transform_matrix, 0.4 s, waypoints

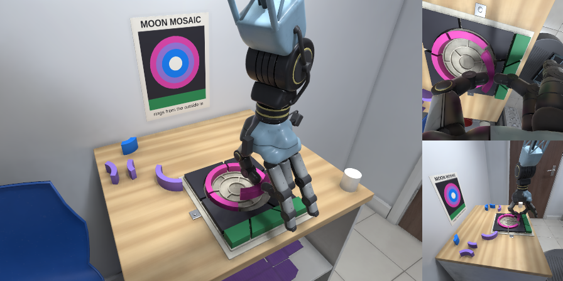R 528 -21 74, 1 0 -100, -94 -34 -1, 8, tips 0 -20 158, 30 109 169, 0 12 160, -30 103 172. Base. Camera 161 209 470, 80 -25 -55, -30 -95 -1
matrix: 0.343 -0.939 0.013 0.528 -0.939 -0.343 -0.002 -0.021 0.006 -0.011 -1.000 0.074; gripper: 0.008; thumb: 0.000 -0.020 0.158; index: 0.030 0.109 0.169; middle: 0.000 0.012 0.160; ring: -0.030 0.103 0.172
base: 0.000 0.000 0.000

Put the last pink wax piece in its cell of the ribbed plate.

matrix: 0.344 -0.939 0.013 0.529 -0.939 -0.344 0.000 -0.021 0.004 -0.012 -1.000 0.061; gripper: 0.000; thumb: 0.000 -0.017 0.156; middle: 0.000 0.007 0.158
